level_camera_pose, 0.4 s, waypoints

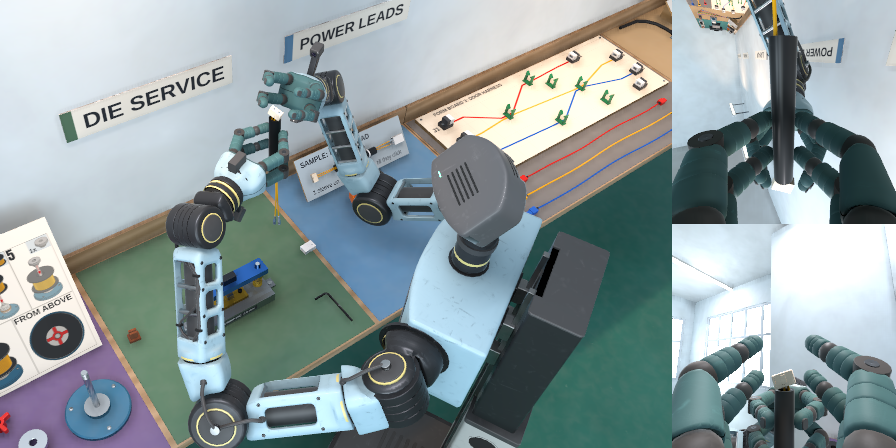R -22 725 872, -34 -52 -78, -91 0 41, 36, tips 19 -26 131, 19 26 131, -19 27 131, -19 -27 131. L -34 798 846, 47 0 88, -88 0 47, 16, tips 19 16 131, 19 -17 131, -19 -17 131, -19 16 131. Base. Camera 1284, 7 76 64, 100 -9 0
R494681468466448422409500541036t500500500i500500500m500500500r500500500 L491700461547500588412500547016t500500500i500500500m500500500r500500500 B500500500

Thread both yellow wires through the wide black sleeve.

R504707486457483412410502544046t500495500i500505499m500505500r500497500 L492700462547500588412500547002t500497499i500506498m500506498r500494498
